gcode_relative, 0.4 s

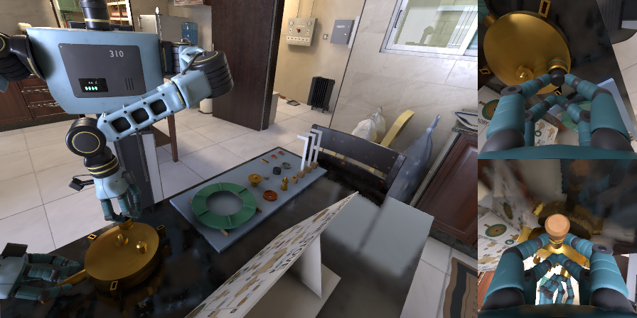R 495 -131 818, -5 78 -63, -88 -33 -34, 15, tips 19 -16 130, 19 15 130, -19 5 131, -19 -5 131. L 412 5 882, 5 18 -98, -95 30 0, 15, tips 19 16 130, 19 -15 130, -19 -6 130, -19 4 130. Base. Camera 892 77 1302, -78 37 -51, 40 92 5

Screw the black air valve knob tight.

T1 G91 G1 X0.0 Y0.0 Z0.0 A0.0 B0.0 C0.0 S0.0
T2 G91 G1 X0.0 Y-0.4 Z0.0 A0.1 B0.1 C0.7 S0.5
